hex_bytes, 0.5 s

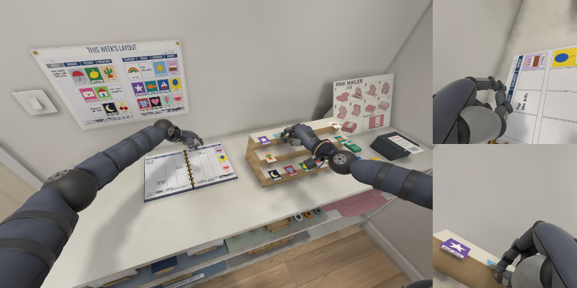R 269 438 520, -36 70 62, -22 -71 68, 0, tips 16 43 124, 17 54 125, 7 44 69, -10 40 61, -21 40 55. L -116 556 568, 2 100 3, -54 3 -84, 0, tips 33 -78 95, 29 -110 121, 6 -41 64, -10 -37 59, -22 -38 54. Base. Head -9 42. Camera 605, 0 67 74, 100 0 0

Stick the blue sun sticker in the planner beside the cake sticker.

8B39966D17F07FE829FFF8008008008008008008018027BC8018007E97F78077DE800800800800800800FFF800800800800800800800800800800800800800800800800800800800800
